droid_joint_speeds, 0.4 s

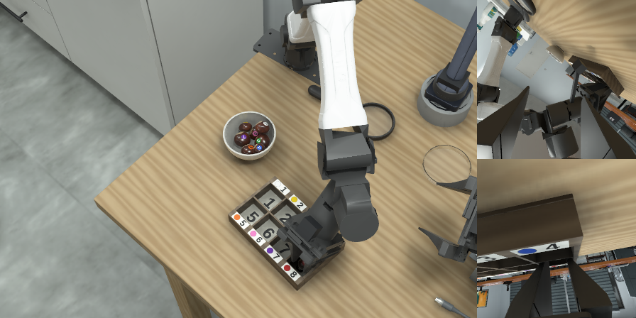R joints 43 28 98 26 124 46, 443 -35 24, 67 -14 -73, 20 98 0, 25. L joints 10 -13 141 16 20 -22, 274 103 117, 3 -96 -27, 86 16 -48, 75. Camera 819 168 1093, -38 -34 -86, -60 80 -4

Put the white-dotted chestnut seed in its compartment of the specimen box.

[-0.01, -0.26, -0.02, 0.27, -0.04, 0.00, 0.68, 0.00, 0.00, 0.00, 0.00, 0.00, 0.00, 0.00]
